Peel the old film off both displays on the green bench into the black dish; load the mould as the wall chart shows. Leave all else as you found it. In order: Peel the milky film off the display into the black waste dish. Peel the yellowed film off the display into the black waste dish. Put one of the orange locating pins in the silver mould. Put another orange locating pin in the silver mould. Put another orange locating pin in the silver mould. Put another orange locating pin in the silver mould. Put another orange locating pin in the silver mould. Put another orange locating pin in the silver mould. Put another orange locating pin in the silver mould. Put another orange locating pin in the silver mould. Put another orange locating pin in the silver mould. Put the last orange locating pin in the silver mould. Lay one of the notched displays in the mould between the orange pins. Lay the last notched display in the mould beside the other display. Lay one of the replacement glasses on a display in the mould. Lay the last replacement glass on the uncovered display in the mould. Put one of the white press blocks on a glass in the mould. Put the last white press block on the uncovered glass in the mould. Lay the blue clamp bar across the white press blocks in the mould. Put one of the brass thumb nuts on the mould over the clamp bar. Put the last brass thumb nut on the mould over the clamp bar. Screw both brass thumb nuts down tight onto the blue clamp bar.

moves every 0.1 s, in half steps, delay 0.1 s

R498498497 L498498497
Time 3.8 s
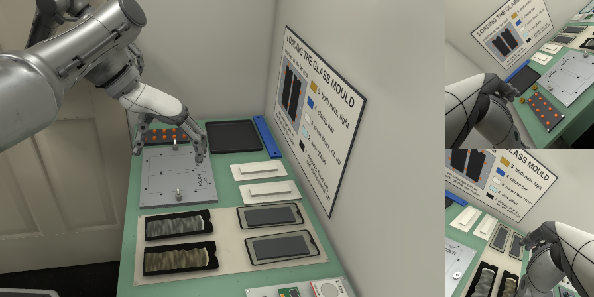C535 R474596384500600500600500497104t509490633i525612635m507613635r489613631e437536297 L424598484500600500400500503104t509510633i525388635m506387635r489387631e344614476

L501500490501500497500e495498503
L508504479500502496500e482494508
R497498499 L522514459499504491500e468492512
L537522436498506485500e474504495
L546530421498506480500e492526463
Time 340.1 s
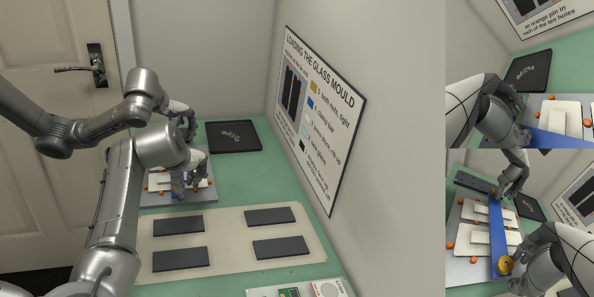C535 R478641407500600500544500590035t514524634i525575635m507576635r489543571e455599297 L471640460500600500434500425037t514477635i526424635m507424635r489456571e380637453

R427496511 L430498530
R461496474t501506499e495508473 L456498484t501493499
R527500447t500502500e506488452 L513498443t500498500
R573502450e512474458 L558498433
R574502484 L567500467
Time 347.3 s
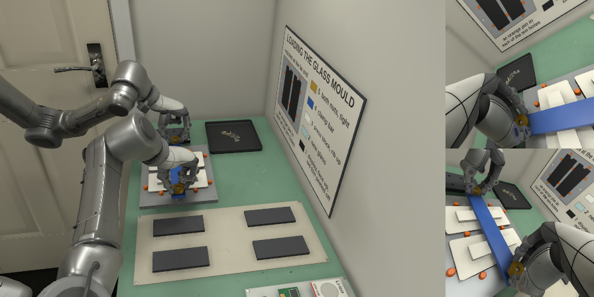C535 R475641406500600500580500560019t515531634i527566635m507568635r489544565e449608304 L467641459500600500407500463019t515469634i526436635m505433635r489456565e369634464

R502498499499556498500t504536485i496485494r500501497e479518547 L500496504499556498500t503466486i497514495m501516493r500499497
R502498499500554500500t504534487i496486495m499485493r500501497 L500496504500556500500t503467487i497513495m501515493r500499497
R502498499500550500500t504533487r500501498 L500496504502550499500t503467487
R501498497499534498500t504533487i496487495 L500496504501532497500t503468487i498512495r500499498
Rt504532488r500502499 L502496503499514498500t503468488r500499499
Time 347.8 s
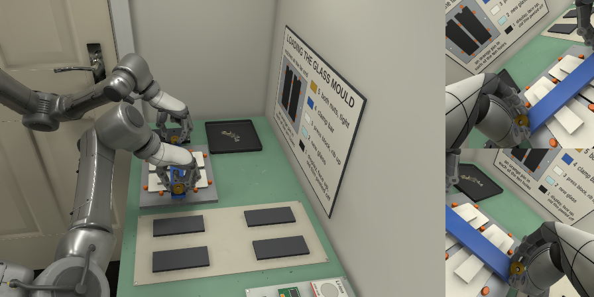C535 R474641406500600501598500522019t515531634i527565635m508568635r489545561e444613314 L466641459500600500400500504020t515470634i526436635m506432635r489454561e364628474

Rt504532488m498485493 Lt502468488m500515494
Rt504531488 Lt503467487
Rt504532488m499485493 L499498498500500500500t503467487
Rt504531488 Lt502467487
Rt504531488 Lt502468488m500514493
Rt504531488 Lt502468488
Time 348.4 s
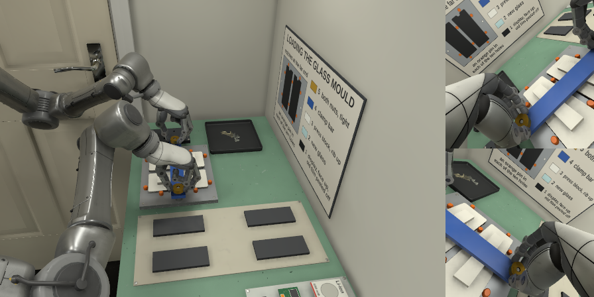C535 R474641407500600500598500521019t515531634i526565635m506568635r489547560e444613315 L466641460500600499400500505019t515470634i527435635m506433635r489454560e364628475

Rt504531488 Lt502468488
Rt504531488 Lt502468488
Rt504531488 Lt502468488
Rt504531488 Lt502468488
Rt503530489i497488496m500486494 Lt502470489
R502498496500500500500t501515496i499494498m500493497 L501498497500498500500t501485496i498506498m500507497
R502498496500496500500t500499500i499500500m499500500 L502496499502496499500t500501500i500499500m500501500
R501498495500492500500i500501500m499500500 L504496500502494499500m500499500
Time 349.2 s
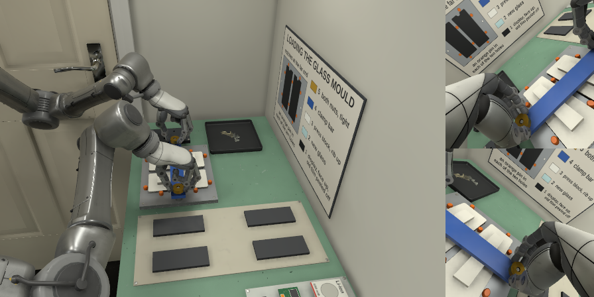C535 R475641406500600500598500522020t515530634i527565635m507568635r489547560e444613314 L467641460500600499400500504021t515471634i527435635m507433635r489454560e364628474

R501498495500490500500m500501500 L502496499500490500500
R501498495500476500500t500500499i500501500 L499498498500476500500t500498500i500499500m500498500
R501498497500458500500i500501500m500502500 L499498498500458500500t500499499i500498500m500498500
R499498498500444500500t499496500i499505500m500505500r500499501 L501498497500444500500t500502499i500494500m500495500r500501501
R498498497500436500500i499507500r500498505e531468447 L500498496500436500500t500501499i499493500m500495500r500502505
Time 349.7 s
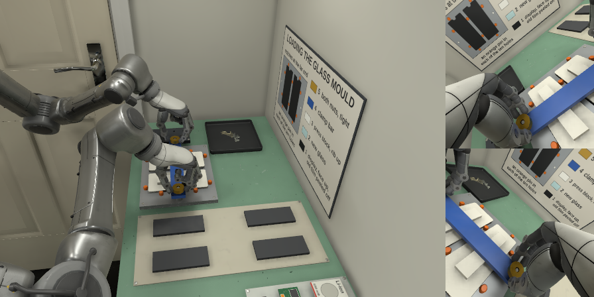C535 R475641406500600500590500544026t515527634i527568635m506570635r489547560e447610307 L467641460500600499402500481027t514475634i527432635m507430635r489454560e367632467

R498498497500430500500t500498500i499505500r500497507 L499498498503432501500r500501506
R497496499501430502500t500501500r500498507 L499498498503430501500t500498500r500501506
R497496499503430501500r500499505 L497498499501430502500m500499500r500501506
R497496499503430501500t500502500r500500504 L496498498501430502500
R498496497503448501500 L498498497503448501500r500501503
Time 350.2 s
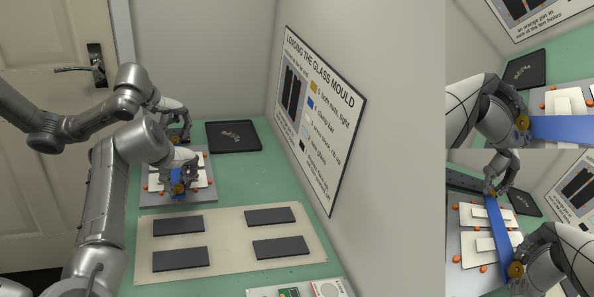C535 R475641406501600499548500588032t514526634i525574635m506574635r489544569e455599296 L467641461500600499431500428032t514475634i526426635m507425635r489456569e377638452

R499494498501474502500 L500498496503474501500
Rm501500500 Lr500500501
hold
hold
hold
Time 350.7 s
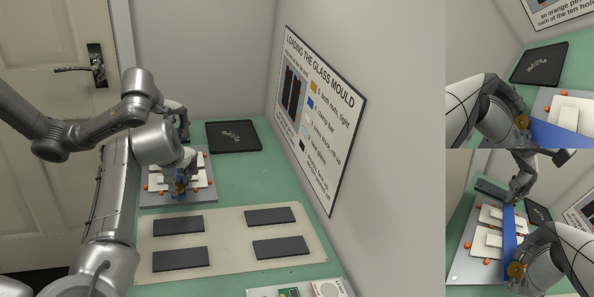C535 R475641406500600500532500595031t515527634i525574635m507574635r489544571e457596295 L467641460500600500445500416032t515474634i526426635m507425635r489457571e380638449

L497498499
R497500499 L497498502
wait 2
R496498498 Lt500501500i500499500
R496498498500502500500t501504500i500497500m500496500 L497498499500502500500i500502500m500503500
R499498498500504500500t501507500i500493500m500493500 L497498499500506500500i500506500m500507500
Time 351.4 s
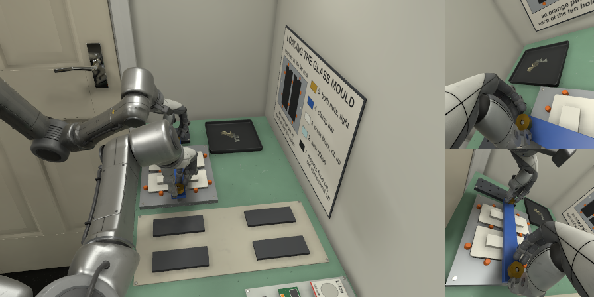C535 R474641406500600500532500595031t515527634i525574635m507574635r489544571e457597295 L467641461500600500445500417033t514475634i526426635m507425635r489457571e380638449

R499498498502506499500t502510500i500491500m500495500 L499498498500506500500i500509500m500510500
R497498499502506499500t500499500i500495500m500495500 L498498497499506498500t500495499i499500500m500501499
R497498499500506500500t500503499i500500499m500498499 L498498497500506500500t502481496i499504498m500505497r500500498
R499498498500510500500t502518495i499494498m499491497r500500499 L499498498500508500500t503468490i498510496m499511494r500500497
R499498498500526500500t504533488i498487495m499486493r500500497 L500496500500524500500t503469490i498512496r500500497
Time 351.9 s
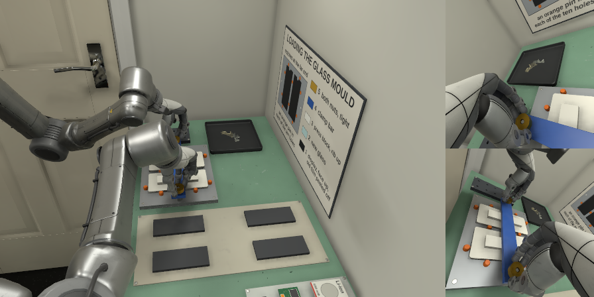C535 R474641406500600500537500593023t515529635i526568635m507569636r489544571e456599295 L467641460500600500440500420022t515471633i525432634m507432634r489457570e378638451

R499498498500542500500t505542481i497481493m499480490 L500496500500544500500t503467487i498512496m500513494r500500497e471490541
R500498500500552500500t505540482m499480490r500500497 L500496500499554498500t504464485i498514495m500514493r500500497
R498498501500556500500t505539482r500500497e480530533 L500496500499554498500t504463484i498516494m500515493r500500497
R500498500499556498500t505540482r500500497 L501496497501556497500t504464485r500499497
R502498499499556498500t505539483i496483494m498481491r500500497 L502496496501556497500t503464485i498518494m500513494r500499497
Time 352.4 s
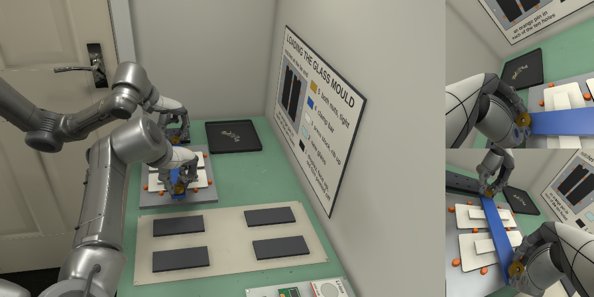C535 R474641406499600500570500571020t515531634i527566635m508568635r489544566e451606301 L466641461500600500414500449019t515469633i524431634m506435633r489457565e369635462

R500498500500558500500t505538484i496484494m498482492r500501497 L503496494499558498500t503464484r500499497
R498498501500558500500t504537485i496484494m498485493r500501497 L503496494500558500500t503464484i498519493r500499497
R498498501499556498500t504535486i497485495r500501497 L503496494500556500500t503464484
R501498497499550498500t503530488i498489496m499486494 L503496494499552498500t503464484m500511494r500499499
R501498495499532498500t503530489r500501498 L502496492497534499500t503464484r500498499
